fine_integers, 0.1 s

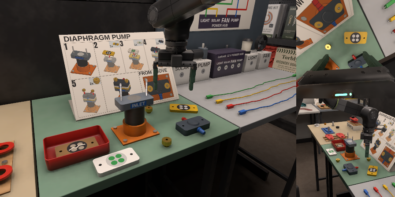R 435 448 109, -1 0 -100, 31 -95 0, 110. Camera -204 329 340, 87 29 -40, 32 -95 1
43462,44797,10879,31034,4861,-93,11000

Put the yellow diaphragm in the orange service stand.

46609,42655,7592,31204,4054,-8,11000
